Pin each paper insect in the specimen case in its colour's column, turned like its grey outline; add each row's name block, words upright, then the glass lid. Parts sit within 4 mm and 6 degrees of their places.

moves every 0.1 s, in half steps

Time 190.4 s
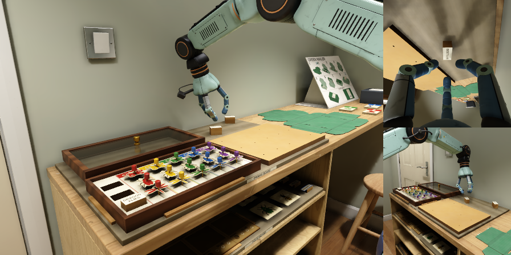C515 R520547477534593511528478594040t500472647i524514647m476514647e552468405

R505502512
hold
hold
hold
R501508499500502500500
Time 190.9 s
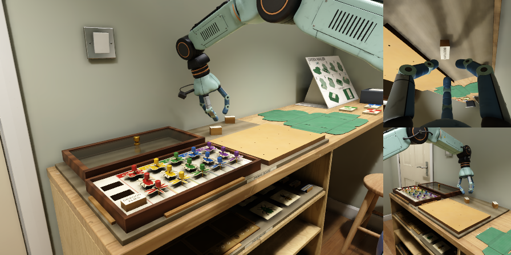C515 R520547478534593512528478593040t500472647i524514647m476514647e552468405

R501516499500504500500
R503526497500504500500
R503532497
R503530497500502500500
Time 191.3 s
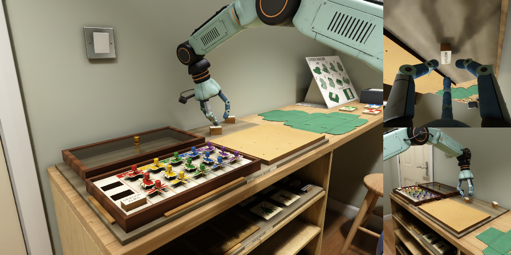C515 R521552478534593511530478593040t500472647i524514647m476514647e552470406

R501526499
R500522500
R500516500
R500510500
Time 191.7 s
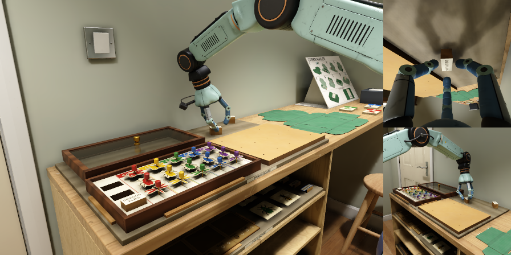C515 R521557478535593511531478592040t500472647i524514647m476514647e552472407

hold
hold
Rt500506500i495497500m504497500
hold
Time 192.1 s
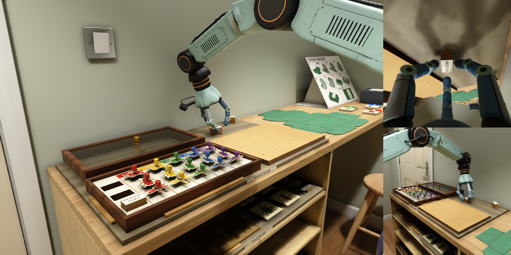C515 R521558478534593511531478593038t500473647i524513647m476514647e551472407

Rt500506500i495497500m505497500
Rt500504500i496498500m505498500
Rt500503499i496498499m504498499
Rt500506498i493496497m506497497
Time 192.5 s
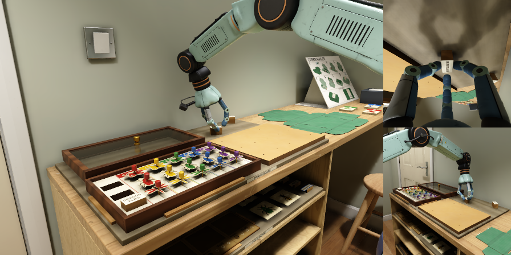C515 R521558478534593511531478593025t500480647i518511647m483510646e552472407

hold
hold
Rt500506498i494494497m503498499
Rm503498499
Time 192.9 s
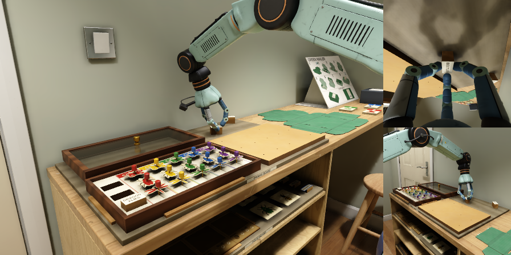C515 R521558478534593511531478593020t500481646i516511646m487508644e552472407

Ri494493497
hold
hold
R500492500
R500480500
